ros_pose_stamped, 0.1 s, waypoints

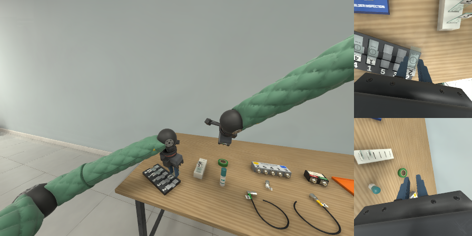R 631 -405 232, 67 -34 -66, 52 -41 74, 18. L 648 -154 64, 8 -17 -98, -81 -58 4, 25. Camera 150 -28 495, 93 -26 -26, -27 -96 0
right_pose: {position: {x: 0.6315, y: -0.4048, z: 0.2323}, orientation: {x: 0.806, y: 0.425, z: 0.239, w: 0.335}}
right_gripper: {position: 0.0178}
left_pose: {position: {x: 0.6484, y: -0.1541, z: 0.0642}, orientation: {x: 0.886, y: -0.454, z: 0.076, w: 0.059}}
left_gripper: {position: 0.0251}

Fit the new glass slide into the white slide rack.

right_pose: {position: {x: 0.6320, y: -0.4038, z: 0.2326}, orientation: {x: 0.808, y: 0.424, z: 0.242, w: 0.330}}
left_pose: {position: {x: 0.6637, y: -0.1676, z: 0.0779}, orientation: {x: 0.909, y: -0.413, z: 0.021, w: 0.040}}
left_gripper: {position: 0.0191}
